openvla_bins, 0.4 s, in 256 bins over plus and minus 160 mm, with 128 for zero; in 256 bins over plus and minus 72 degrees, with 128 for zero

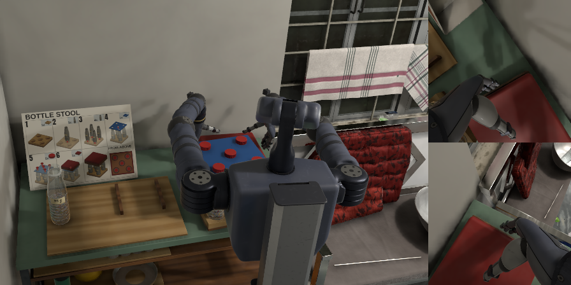R 176 -22 2225, -69 56 46, 72 43 55, 96, tips 15 -12 123, 21 106 124, 4 106 125, -12 107 122, -28 104 102. L -29 -10 2181, 62 46 64, 72 -65 -23, 96, tips 15 12 123, 21 -106 124, 4 -106 125, -12 -107 122, -28 -104 102. Base. Camera 1255, 5 -85 -53

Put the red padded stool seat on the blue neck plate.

130 139 130 128 128 128 255 128 128 128 128 128 128 128 128 128 128 128 128 128 128 128 129 137 130 128 128 128 255 128 128 128 128 128 128 128 128 128 128 128 128 128 128 128 128 128 128
